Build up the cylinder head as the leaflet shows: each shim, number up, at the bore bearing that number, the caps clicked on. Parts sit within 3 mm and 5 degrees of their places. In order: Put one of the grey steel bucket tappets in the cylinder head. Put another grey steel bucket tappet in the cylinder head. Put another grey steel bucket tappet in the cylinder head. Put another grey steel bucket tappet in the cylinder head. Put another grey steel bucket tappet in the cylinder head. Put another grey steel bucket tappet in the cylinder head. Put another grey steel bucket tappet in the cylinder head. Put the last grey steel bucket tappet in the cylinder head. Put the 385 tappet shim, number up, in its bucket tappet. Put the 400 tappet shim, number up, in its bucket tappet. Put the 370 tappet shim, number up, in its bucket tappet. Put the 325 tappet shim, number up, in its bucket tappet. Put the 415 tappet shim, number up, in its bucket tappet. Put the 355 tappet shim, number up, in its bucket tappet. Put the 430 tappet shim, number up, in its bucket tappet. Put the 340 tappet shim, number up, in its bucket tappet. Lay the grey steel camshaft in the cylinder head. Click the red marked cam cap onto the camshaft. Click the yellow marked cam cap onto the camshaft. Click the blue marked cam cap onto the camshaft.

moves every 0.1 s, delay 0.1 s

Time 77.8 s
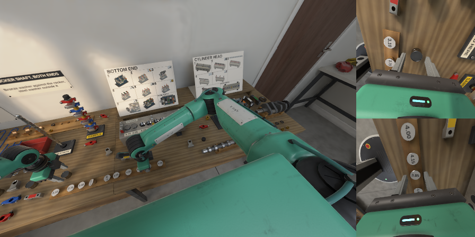C549 R459660303500600500472500596045e540585344 L353661293500600500471500596054e339566211

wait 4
L501498500
hold
hold
hold
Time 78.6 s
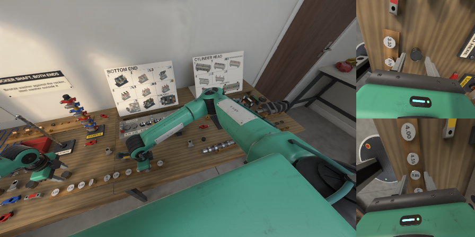C549 R459660303500600500472500596045e540584344 L353661293500600500471500596054e339566211

L501503500
L501506500
L501508500
L501507500
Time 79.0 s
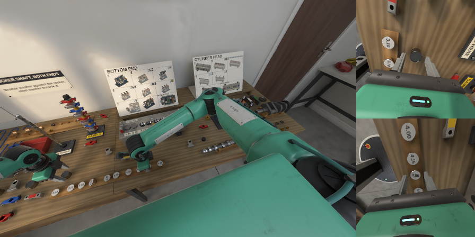C549 R459660303500600500472500596045e540584344 L353663294500600500471500596054e339567211

hold
L501500499
L501499499501500500497
hold
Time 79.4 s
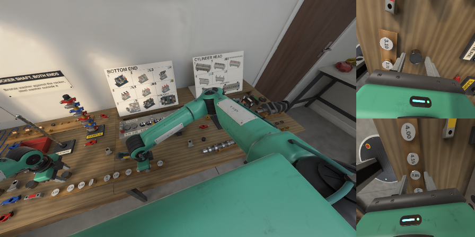C549 R459660303500600500472500596045e540584344 L353665294500600500471500596053e339568212

hold
L501499500500499500471
hold
hold
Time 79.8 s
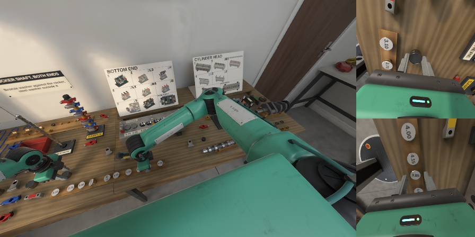C549 R459660303500600500472500596045e540585344 L353665294500600500470500595034e339568212

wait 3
L501491499
L501482499
L503468501
L508458504
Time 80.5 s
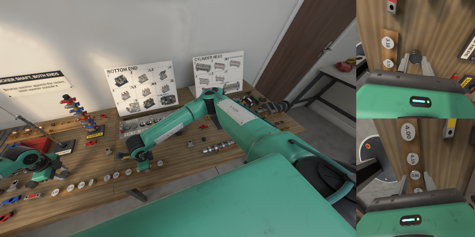C549 R459660303500600500472500596045e540585344 L353661294500600500470500595034e339567210

L520461513
L531470521
L537476527e501498535
L539479528
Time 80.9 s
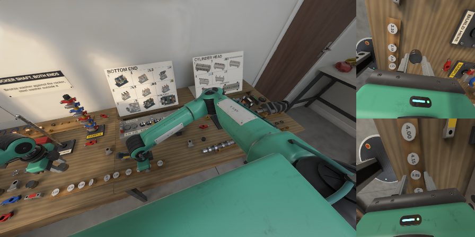C549 R459660303500600500472500596045e540585345 L361646299500600501470499595034e338564213

L540479527
L540479527
L540479527500501500500
L539480528
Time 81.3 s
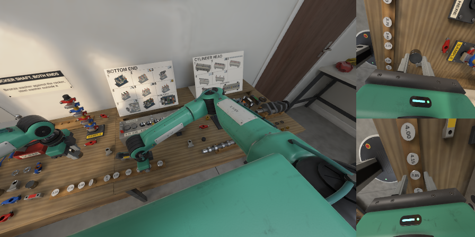C549 R459660303500600500472500596045e539585344 L378637311500600500470500595034e340564229

L539481528500500500500e512496544
L540483528e514494544
L541485528
L542487528
